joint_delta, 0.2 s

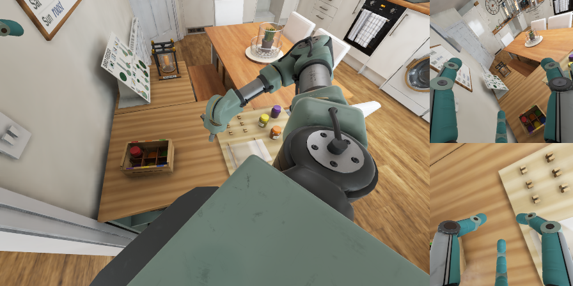R joints 88 71 -121 130 62 -85 -84, 410 -403 126, 39 -25 -89, -92 -11 -37, 60, tips 0 -38 147, 33 19 147, -33 19 147. L joints 162 21 -125 123 29 -18 -139, 430 -95 659, 58 -77 -25, -81 -59 -6, 142, tips 0 82 147, 71 -41 147, -71 -41 147. Torso joints 486. Base. Head -47 54. Camera 75 -56 682, 40 -43 -81, -73 -68 0

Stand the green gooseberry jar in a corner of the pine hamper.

R517574487499553481414501t500500500i500500500m500500500 B500500500 E501500
